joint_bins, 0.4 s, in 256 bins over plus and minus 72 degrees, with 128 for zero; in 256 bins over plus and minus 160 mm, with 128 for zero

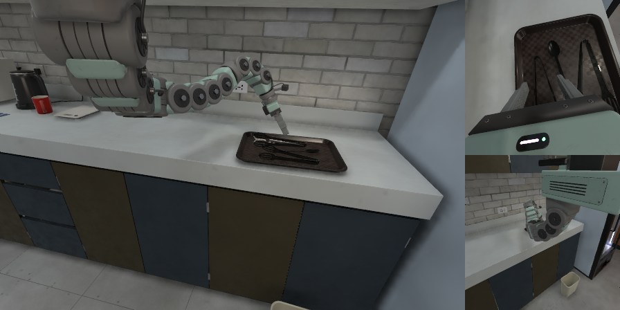R joints -17 23 24 9 -11 -32 53, 730 -357 86, 7 -52 -85, -99 -13 -1, 71. Torso joints 269. Base. Camera -257 -312 438, 87 17 -46, 21 -98 4

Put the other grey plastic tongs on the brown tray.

113 123 143 137 150 118 126 255 128 128 128 128
